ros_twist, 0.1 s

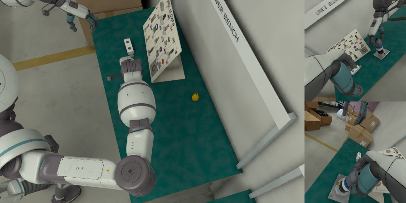R 692 -89 160, 0 0 -100, 49 87 0, 46, tips 21 23 153, 31 89 155, 6 91 154. L 656 219 274, -1 0 -100, -80 60 0, 69, tips 22 -13 154, 30 -103 155, 6 -103 155. Base. Camera 330 -762 1340, 28 36 -89, 78 -63 -2

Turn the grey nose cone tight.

right_twist: {linear: {x: 0.003, y: 0.005, z: 0.000}, angular: {x: 0.02, y: 0.00, z: -1.21}}
right_gripper: {position: 0.031}
right_thumb: {thumb_x: 0.000, thumb_y: 0.000, thumb_z: 0.000}
right_index: {index_x: 0.000, index_y: 0.000, index_z: 0.000}
right_middle: {middle_x: 0.000, middle_y: 0.000, middle_z: 0.000}
left_twist: {linear: {x: 0.000, y: 0.000, z: 0.000}, angular: {x: 0.00, y: 0.00, z: 0.00}}
left_gripper: {position: 0.070}
left_thumb: {thumb_x: 0.000, thumb_y: 0.000, thumb_z: 0.000}
left_index: {index_x: 0.000, index_y: 0.000, index_z: 0.000}
left_middle: {middle_x: 0.000, middle_y: 0.000, middle_z: 0.000}
cmd_vel: {linear: {x: 0.000, y: 0.000}, angular: {z: 0.00}}
